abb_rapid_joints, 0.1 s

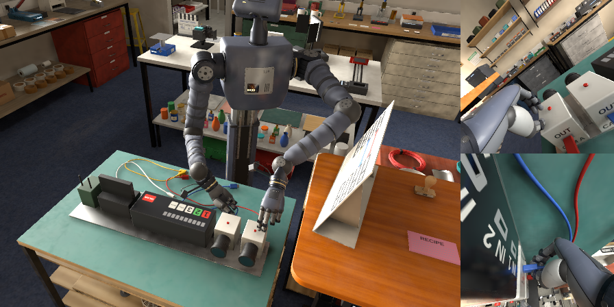R joints -5 9 1 103 50 -64 159, 514 -162 52, 87 48 -10, -29 34 -90, 2, tips 12 38 124, 24 55 127, 5 56 126, -10 43 56, -22 42 51. L joints 82 10 -118 81 12 -39 99, 625 -78 120, 31 -17 -93, -83 43 -36, 15, tips 15 -32 124, 23 -62 126, 6 -62 125, -9 -40 66, -21 -39 60. Torso joints 790. Base. Camera 1315 -340 979, -78 15 -60, 16 99 4
T_ROB_R: MoveAbsJ [-5.0,9.5,1.5,103.4,49.6,-64.4,159.5], vmax, fine, tool0;
T_ROB_R: g_MoveTo 2.5;
T_ROB_R: Set_thumb [12.3,38.1,123.7];
T_ROB_R: Set_index [23.9,55.2,126.9];
T_ROB_R: Set_middle [5.2,55.9,125.9];
T_ROB_R: Set_ring [-9.9,42.8,55.8];
T_ROB_R: Set_little [-21.8,41.6,50.6];
T_ROB_L: MoveAbsJ [82.4,10.0,-117.7,81.3,12.3,-39.5,99.5], vmax, fine, tool0;
T_ROB_L: g_MoveTo 15.1;
T_ROB_L: Set_thumb [14.9,-31.9,124.1];
T_ROB_L: Set_index [23.4,-61.8,125.6];
T_ROB_L: Set_middle [6.1,-62.2,125.2];
T_ROB_L: Set_ring [-9.5,-40.1,66.0];
T_ROB_L: Set_little [-21.3,-38.9,59.6];
Set_torso [790.0];
Set_base [0.0,0.0,0.0];

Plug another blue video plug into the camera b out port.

T_ROB_R: MoveAbsJ [-3.1,9.8,1.8,101.7,49.9,-64.4,159.3], vmax, fine, tool0;
T_ROB_R: g_MoveTo 0.0;
T_ROB_R: Set_thumb [19.2,69.9,108.2];
T_ROB_R: Set_index [19.0,33.5,117.3];
T_ROB_R: Set_middle [4.9,38.8,116.3];
T_ROB_R: Set_ring [-10.0,43.1,55.7];
T_ROB_R: Set_little [-21.1,40.8,51.3];
T_ROB_L: MoveAbsJ [81.4,9.6,-118.1,79.8,12.0,-38.6,99.4], vmax, fine, tool0;
T_ROB_L: g_MoveTo 36.3;
T_ROB_L: Set_thumb [13.0,-11.0,126.5];
T_ROB_L: Set_index [23.4,-62.0,125.6];
T_ROB_L: Set_middle [6.1,-62.3,125.3];
T_ROB_L: Set_ring [-9.5,-40.1,66.1];
T_ROB_L: Set_little [-21.0,-38.9,60.0];
Set_base [0.1,0.0,0.0];
